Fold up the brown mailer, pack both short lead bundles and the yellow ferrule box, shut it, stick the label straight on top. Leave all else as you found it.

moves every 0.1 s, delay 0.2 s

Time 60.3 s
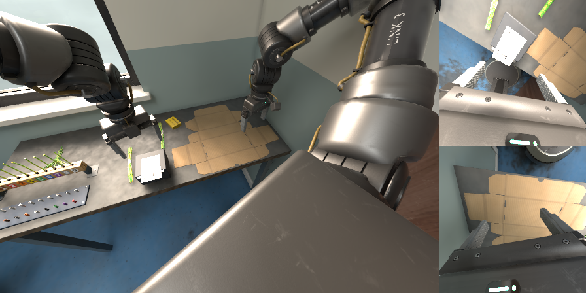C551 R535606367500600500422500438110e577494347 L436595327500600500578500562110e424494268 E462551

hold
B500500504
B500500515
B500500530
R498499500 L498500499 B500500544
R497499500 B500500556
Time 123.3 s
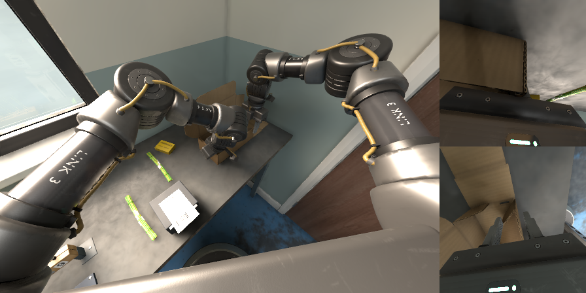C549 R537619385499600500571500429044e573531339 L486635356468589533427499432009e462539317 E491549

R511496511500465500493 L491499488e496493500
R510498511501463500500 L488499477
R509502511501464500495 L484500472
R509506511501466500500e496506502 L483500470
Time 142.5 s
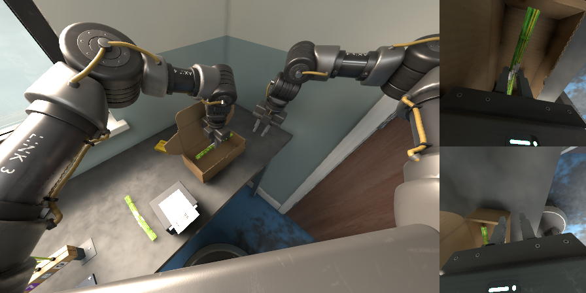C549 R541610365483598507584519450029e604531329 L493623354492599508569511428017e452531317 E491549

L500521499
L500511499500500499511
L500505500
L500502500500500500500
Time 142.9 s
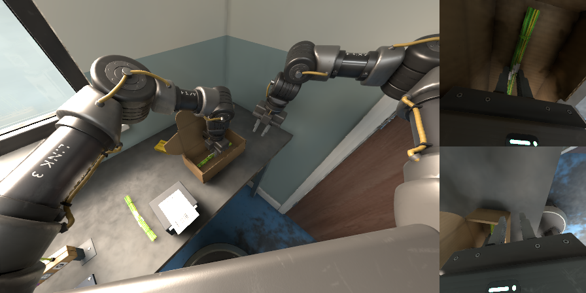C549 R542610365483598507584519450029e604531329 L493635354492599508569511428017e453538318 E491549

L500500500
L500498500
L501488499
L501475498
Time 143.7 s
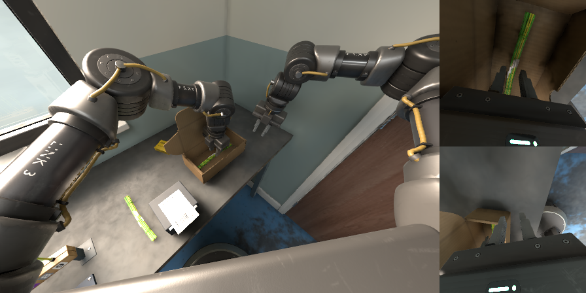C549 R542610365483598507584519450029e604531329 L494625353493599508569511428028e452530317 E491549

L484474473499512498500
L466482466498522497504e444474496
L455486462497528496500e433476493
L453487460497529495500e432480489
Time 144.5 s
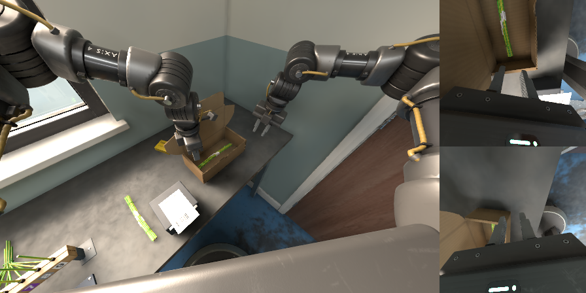C549 R542610365483598507584519450029e604530329 L473606330504600506526505403036e413512310 E491549

L454508460497529496500
L454516460497530496505e446513478
L456521461497529496500e449518477
L456523461497529496500e451521475
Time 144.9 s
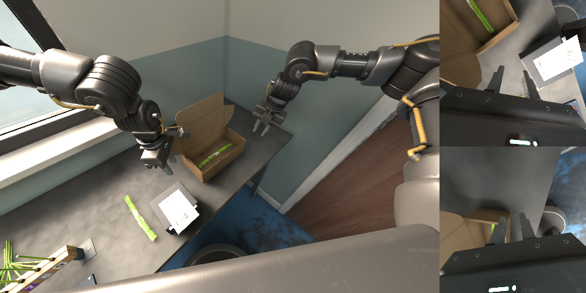C549 R542610365483598507584519450029e604530329 L455607314510599500486501401041e389514301 E491549

L456523461497528496500e452524472
L456522462497528496503e455524470
L464519469498523497500e465521474
L474514477498517497500e476515479
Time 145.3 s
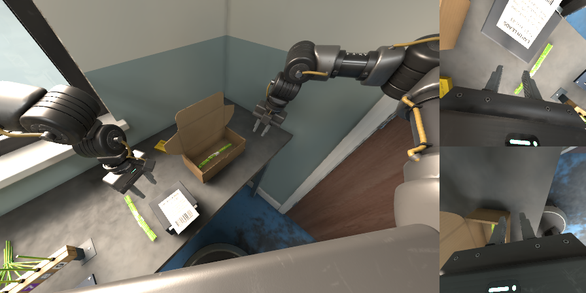C549 R542610365483598507584519450029e604530329 L437616298515599491449500414044e370523290 E491549

L486507487499510499500
L495502495
hold
hold
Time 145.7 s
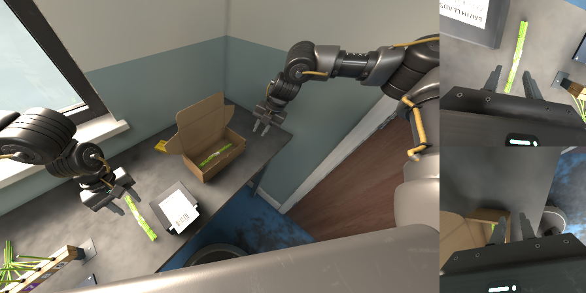C549 R542610365483598507584518450029e605531329 L428621290515598486432501427044e364527284 E491549

hold
hold
R500499500500501500500 L500513498499500500494
R500499500500502500500 L500527497
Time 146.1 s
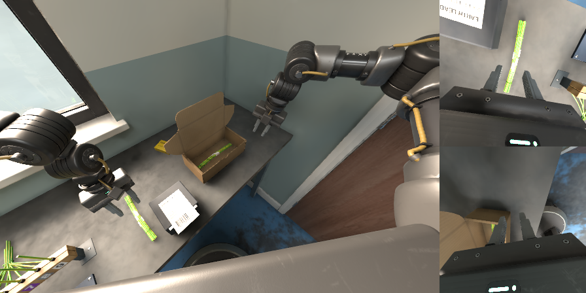C549 R542610365483598507584519450029e604531329 L428621290515598486432500427044e364527285 E491549

L501535496
L502533496500499500495
L502524496500499500495
L502513497501500500495
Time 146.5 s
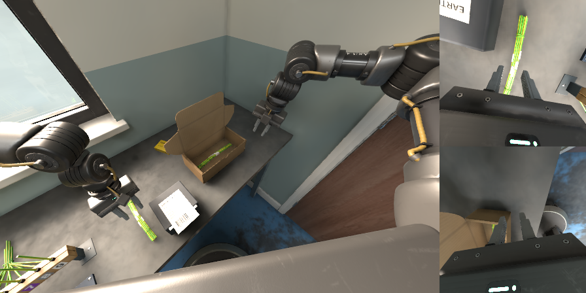C549 R542610365483598508583518448029e605530329 L428633289515598485432499427036e364537288 E491549

L502505499501500500495
L501502500500500500495
L500501500500500500495
L500501500500500500495
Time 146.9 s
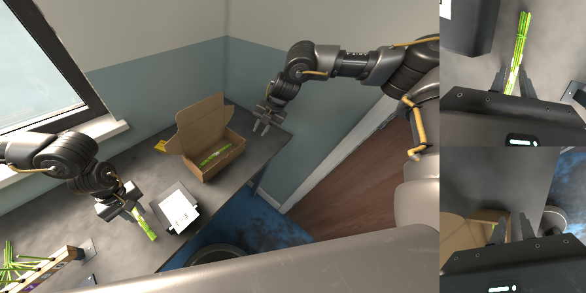C549 R541610365483598508583519448029e604530329 L429636288515598486432500426026e365541290 E491549

L500500500500500500495
L500500500500500500495
L500500500500500500495
hold
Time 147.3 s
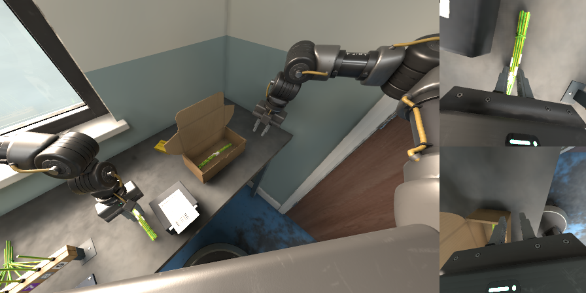C549 R541610365483598508584519448029e604530329 L429636288515598485432499427018e365541290 E491549

L500500500500500500495
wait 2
L497483503
R500500500500499500500 L495464506e495469488
L492447510500499500500e493456480
L493444512500496500500e494457477
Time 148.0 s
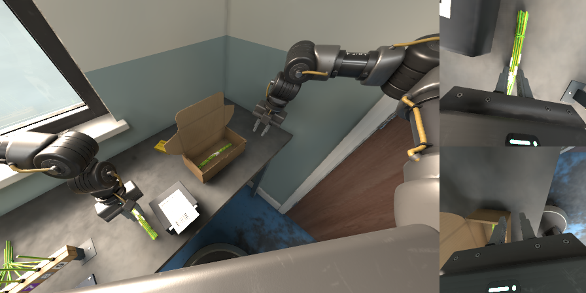C549 R542610365483598507584518448029e604530328 L428632289515598486432500426017e364535287 E491549

L499454516500488500505e497467482
L508469518500479500500
L516484518500472500500
L521492516500468500500
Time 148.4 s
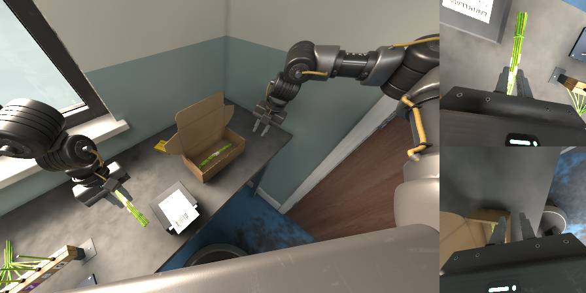C549 R541610365483598507584519449029e604530329 L426613295517598488441500419017e362522281 E491549

L526497514500465500500
L529499513500464500500e519494519
L531500513500466500500e524492523
L533499513500468500500e529492525
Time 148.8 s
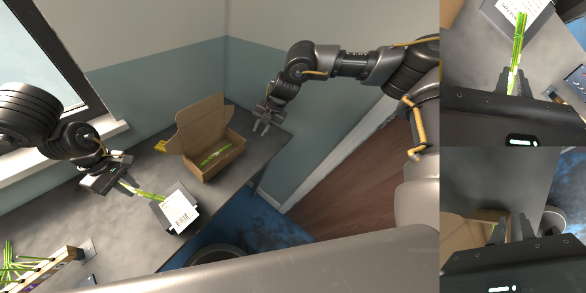C549 R541610365483598507584518449029e604530329 L435610301520598496481500402017e368520286 E491549

L540499517500469500500e538492531
L546500524500471499500e548492534
L552500532500477499500e555492534
L554500538500483500500e557497532
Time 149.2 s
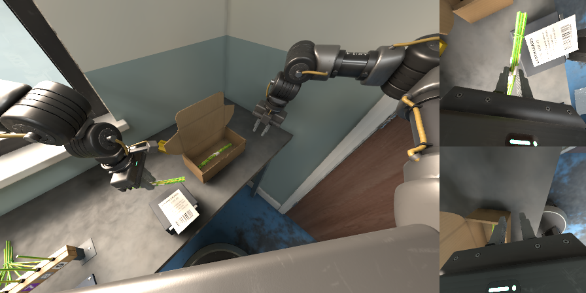C549 R542610365483598507584518449029e604530329 L450610307520598505526500403017e383516298 E491549

L554500542500486500500e557501528
R500499500 L553499544501487500500
L552499545501487500500
L550499545501487500500
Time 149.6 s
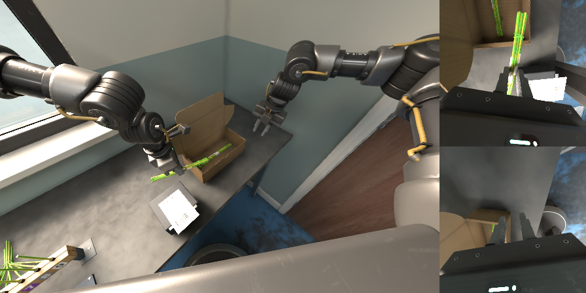C549 R541610365483598507584518449029e604530329 L471610322518598509548499412017e406516310 E491549

L547500546501487500500
L543501544501488499500e550508509
L533504534501491499500
L521509523501494500500
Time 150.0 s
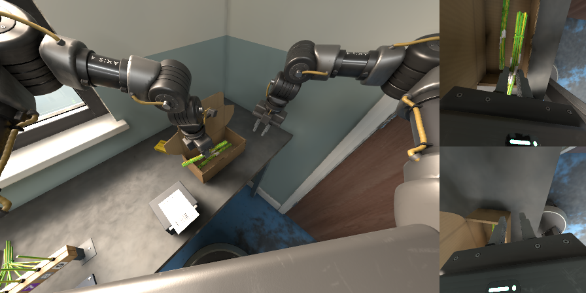C549 R541610365483598507584518449029e604530329 L491610340516598512563500422017e428519315 E491549

L509516511
L502523505
L499534501
L500544499e503529507
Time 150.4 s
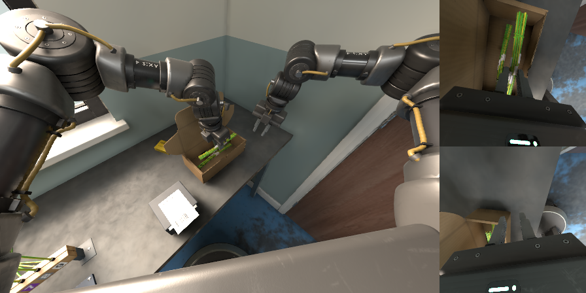C549 R541610365483598507584519449029e604530329 L499615349515598514569500427017e436525317 E491549

L502542497e505528506
L502534496500499500500e505523504
L501521497
L500512499500500500510
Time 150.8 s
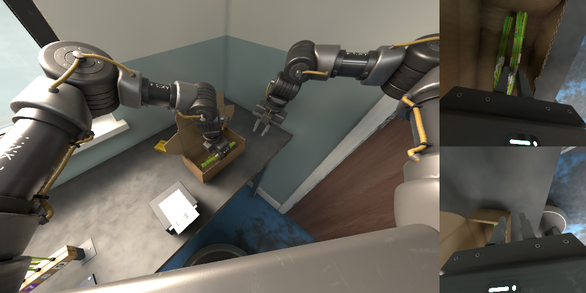C549 R541610365483598507584518449029e604530328 L500631348515598514569500427017e438536320 E491549

L500505500
hold
hold
hold
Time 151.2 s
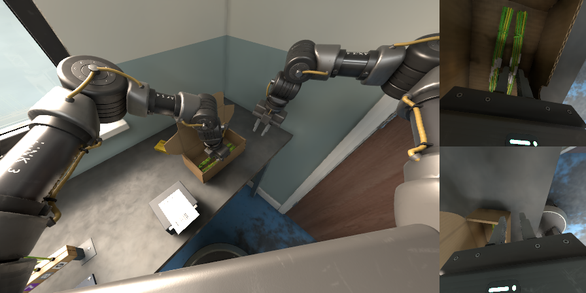C549 R541609365483598507584519449029e604530329 L500635348515598514569500427017e438538320 E491549

hold
hold
hold
L500497499
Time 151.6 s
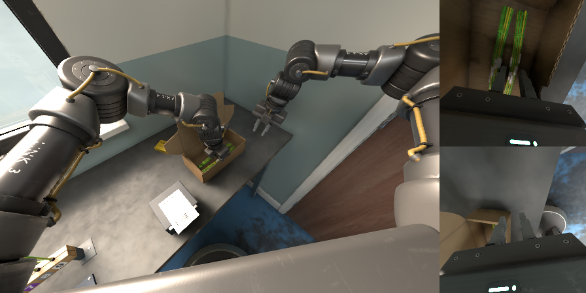C549 R541610365483598507584518449029e604530329 L500635348515598514569500427027e438538320 E491549

L498487498
L496475497
L493463496
L491457494e487466493
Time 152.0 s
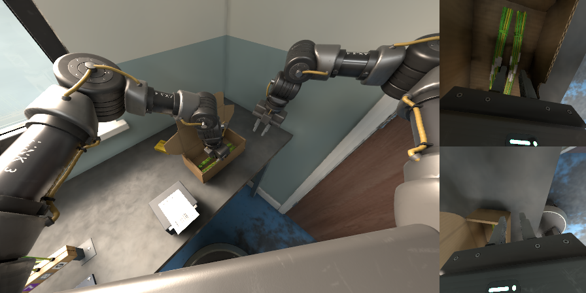C549 R541610365483598507584518449029e604530328 L499631347515598514569500427027e437535320 E491549

L493458487
L492465479500501500506
L476479470499506502500
L456490466499512505511
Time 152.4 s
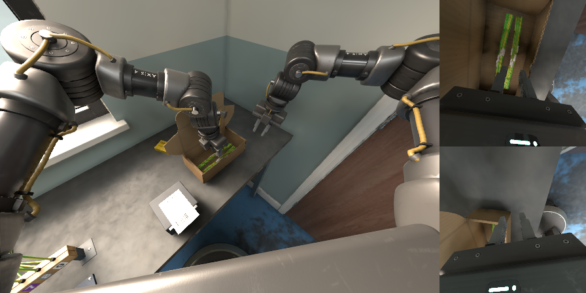C549 R541610365483598507584519449029e604530329 L496615342515598515569500427027e431523317 E491549

L442497464498516507500e457483488
L439499463498518507506e456484486
L440499463498518507500e456486484
L442498464498517507506e457489483
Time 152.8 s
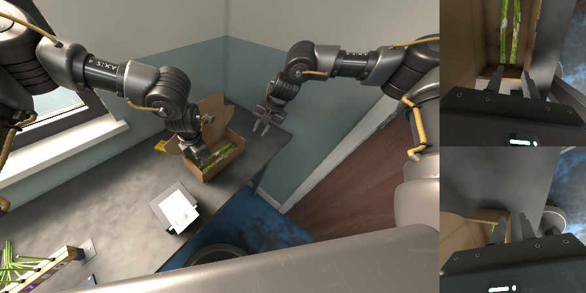C549 R542610365483598507584518449029e605530329 L476612328510599511553504415044e415516312 E491549

L442499465498518507500e459491481
L442500470498519508510e460492480
L442504483498522509500e466498483
L445507500498526511511e472501487
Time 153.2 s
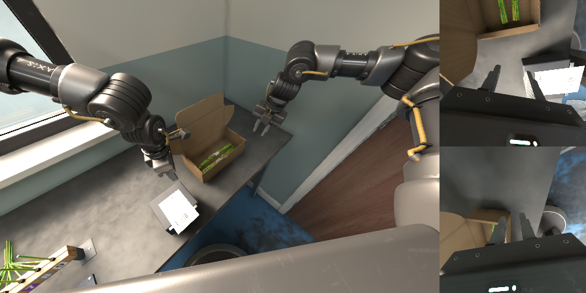C549 R541610365483598507584519449029e604530329 L453611315503600508530506405060e398512305 E491549

L449511519497530512500e483506494
L454514532497531513506
L468512542498527511500
L482510549498521509500
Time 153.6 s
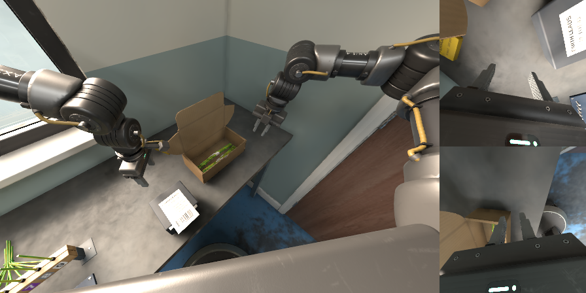C549 R542610365483598507584519449029e604530329 L433615320490599506491505401078e390514301 E491549

L499507557499514506500
L511506563500509504504e538509522
L518504566501506503500e546508522
L520504564501505502500
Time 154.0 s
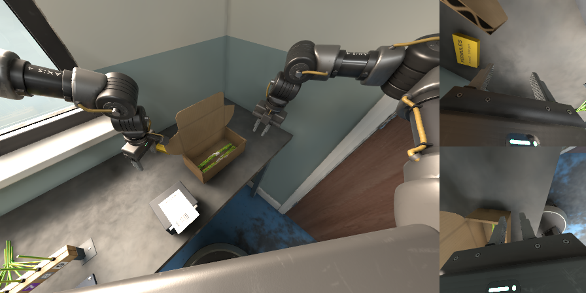C549 R542610365483598508584518449029e604530329 L430619341483598506468500405082e399518308 E491549

L517503553501504501500
L513502539501503501500
L507501522
L503501509
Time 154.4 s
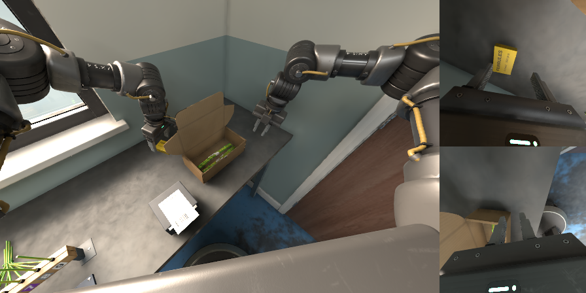C549 R541610365483598507584518449029e604530328 L436620362481598507463500407082e415523314 E491549

L501500502
hold
hold
hold
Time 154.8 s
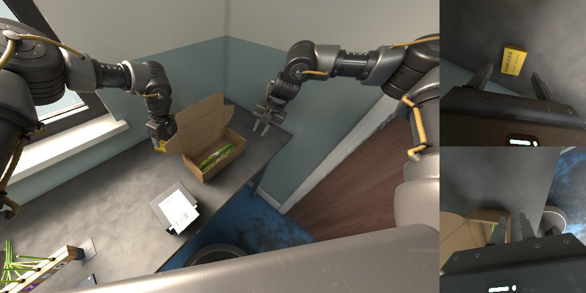C549 R541610365483598507584518449029e604530329 L437620365481598508462500407082e417524315 E491549

L497513502500500500495
L494526503e496525506
L492536503499499500500
L493534504500499500495
L495525503
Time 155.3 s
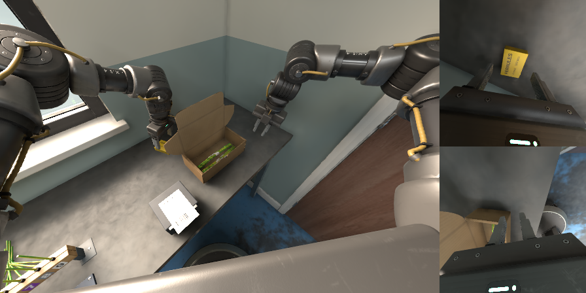C549 R541610365483598507584519449029e604530329 L435626366481598508463500407077e416531317 E491549

L498513501500500500495
L499505500
L499502500500500500495
L499501500
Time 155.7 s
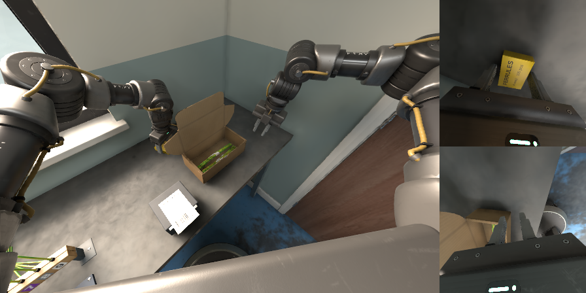C549 R541610365483598507584519449029e604530329 L434635366480598507463499407066e416536318 E491549

L500501500501500500495
hold
L500500499500500500495
hold
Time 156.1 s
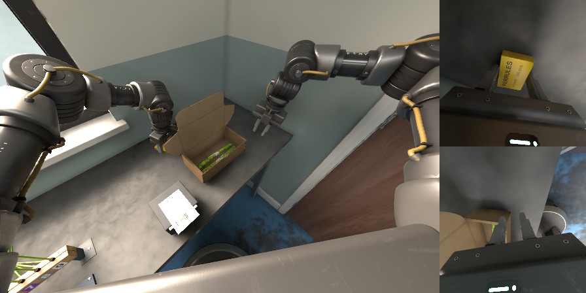C549 R541610365483598507584518449029e604530329 L434636366480598508463500407056e416537318 E491549

L500500500500500500495
hold
L500500500500500500495
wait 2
L498484496
L494471490
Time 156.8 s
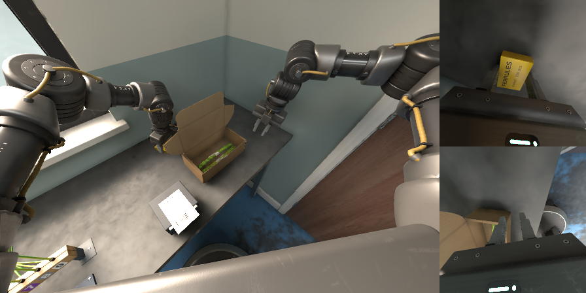C549 R541610365483598507584518449029e604530329 L434636366480598508463500407054e416537318 E491549

L484467476500500500505
L475476460
L468482449
L467486444e451479473
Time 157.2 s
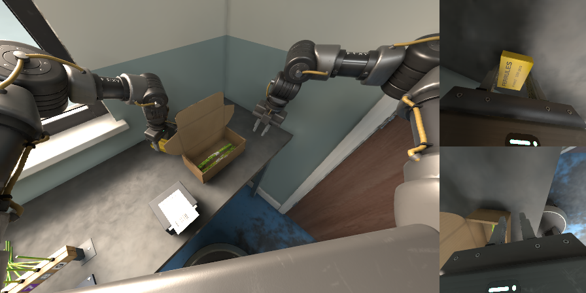C549 R541610365483598507584519449029e604530329 L429626360480598508463500407054e405527313 E491549

L477487444499498500500e461481475
L493486445499495500500e474483480
L517486449499492500500e497486493
L536487452499489500500e518486504
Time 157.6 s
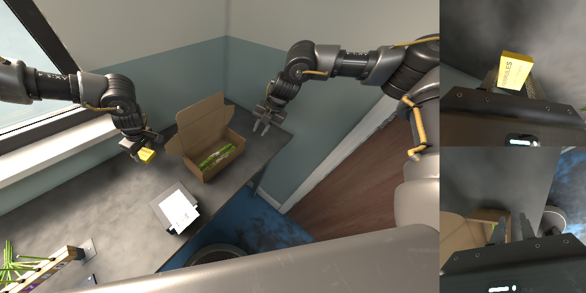C549 R542610365483598507584518449029e605530329 L419620339480598508465501406054e390520304 E491549

L549488454499487500500e535486512
L553489454499487500500e543486514
L554488456499486500500e549485513
L553489460499485500500
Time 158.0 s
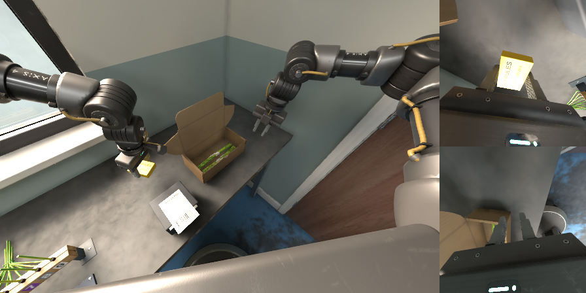C549 R541610365483598507584518449029e604530329 L433615319480598505479501402054e400514306 E491549

L552492479499483500500
L550495501499480500500
L548499526499475500500e545497506
L546500542500473500500e545498505
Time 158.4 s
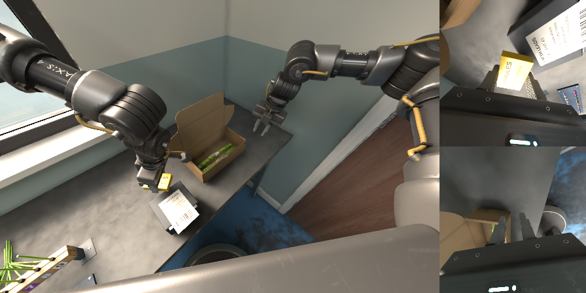C549 R541610365483598507584519449029e604530329 L454611308479598500500500400054e419511311 E491549

L546501552501472500500e546506506
L547501552501472499500e545515507
L547502553501472499500
L544501551501473500500
